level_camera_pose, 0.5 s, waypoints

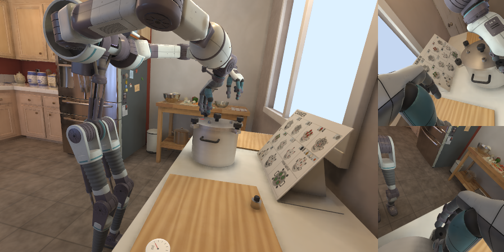R 103 142 947, 4 98 -18, -33 18 92, 23, tips 21 35 153, 34 78 154, 9 79 154. L 275 63 1115, -1 100 0, -45 0 89, 37, tips 21 -19 154, 21 -97 155, 9 -55 93. Base. Camera 1213, 2 24 97, 100 -8 0
R526536487504598482467518592023t500500500i500500500m500500500 L569516529499600500455500589037t500500500i500500500m500500500 B500500500

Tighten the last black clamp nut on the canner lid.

R526536486491598483540519590008t502516496i498492497m500492497 L569516529499600500455500589036
